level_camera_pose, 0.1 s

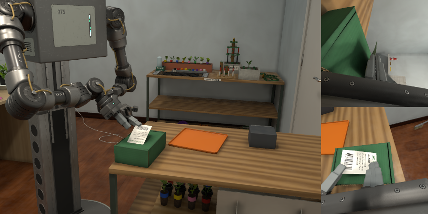R -133 437 1232, 68 72 -13, -19 0 -98, 0. L -90 466 1325, 67 18 -72, -12 -93 -34, 0. Base. Camera 1350, 0 28 96, 100 -2 0
R467609558568572487481500402000 L477617581567518428488407466000 B500500500

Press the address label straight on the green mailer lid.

R474615564568572487481500402000 L478621584567521429486409460000
